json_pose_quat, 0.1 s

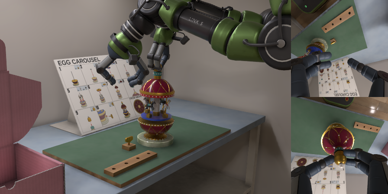R 518 30 258, 11 11 -99, -29 95 8, 19, tips 0 -18 129, 12 17 131, -12 18 130. L 487 232 241, 28 -20 -94, 58 82 0, 35, tips 0 27 129, 12 -26 131, -12 -25 130. Base. Camera -168 923 422, 62 -75 -22, -77 -64 3
{"right": {"position": [0.518, 0.030, 0.258], "rotation": [0.063, -0.146, 0.986, 0.049], "gripper": 0.019, "thumb": [0.000, -0.018, 0.129], "index": [0.012, 0.017, 0.131], "middle": [-0.012, 0.018, 0.130]}, "left": {"position": [0.487, 0.232, 0.241], "rotation": [0.166, 0.298, 0.938, -0.054], "gripper": 0.035, "thumb": [0.000, 0.027, 0.129], "index": [0.012, -0.026, 0.131], "middle": [-0.012, -0.025, 0.130]}, "base": [0.000, 0.000, 0.000]}

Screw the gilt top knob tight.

{"right": {"position": [0.519, 0.030, 0.259], "gripper": 0.004, "thumb": [0.000, -0.013, 0.127], "index": [0.012, 0.013, 0.129], "middle": [-0.012, 0.014, 0.129]}, "left": {"index": [0.012, -0.025, 0.131], "middle": [-0.012, -0.025, 0.131]}}
